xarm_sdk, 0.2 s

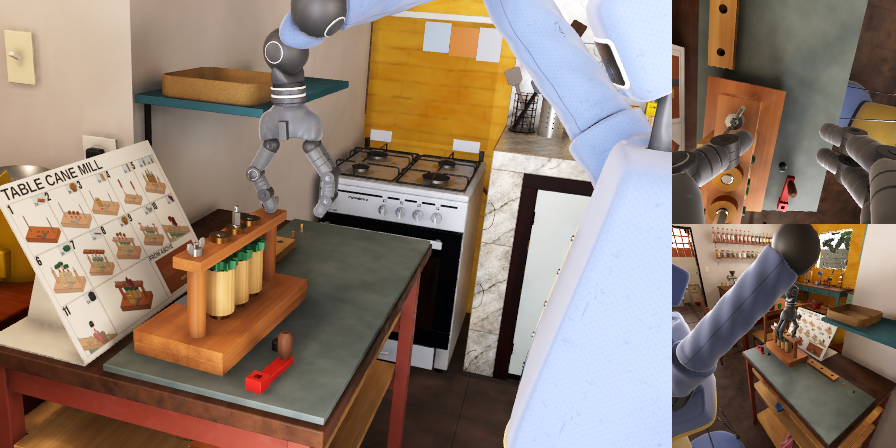R 620 40 215, -10 -4 -99, -94 -31 10, 72, tips 0 -46 176, 15 48 178, -15 48 178. Base. Camera -29 1018 573, 47 -82 -32, -85 -52 6
arm.set_servo_cartesian([619.6, 39.5, 215.4, 174.1, -0.4, -71.7])
arm.set_gripper_position(403)
arm.move_thumb(0.0, -46.2, 175.8)
arm.move_index(15.2, 48.4, 178.2)
arm.move_middle(-15.2, 48.4, 177.8)
base.move(0.0, 0.0, 0.0)

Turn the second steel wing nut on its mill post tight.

arm.set_servo_cartesian([645.3, 37.2, 214.1, 174.1, -0.2, -71.5])
arm.set_gripper_position(421)
arm.move_thumb(0.0, -49.9, 176.4)
arm.move_index(15.2, 47.9, 177.6)
arm.move_middle(-15.2, 48.1, 177.9)
base.move(0.0, 0.1, 0.0)
